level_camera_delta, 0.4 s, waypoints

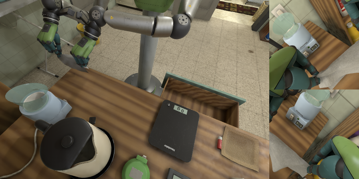R -370 424 488, 1 99 -15, -25 -14 -96, 0, tips 15 39 126, 17 53 126, 6 45 63, -10 43 56, -22 42 51. L -236 428 422, -12 99 -8, 59 14 79, 0, tips 12 -39 125, 17 -52 126, 7 -45 62, -10 -43 56, -22 -42 51. Camera 1388, 2 83 55, 100 -2 0

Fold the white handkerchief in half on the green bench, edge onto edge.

R526500516499501500501t502518494i503484495m500499501r500500500l501499501 L526500516499500501500t504485495i503515495m500501501r500500500l500500500
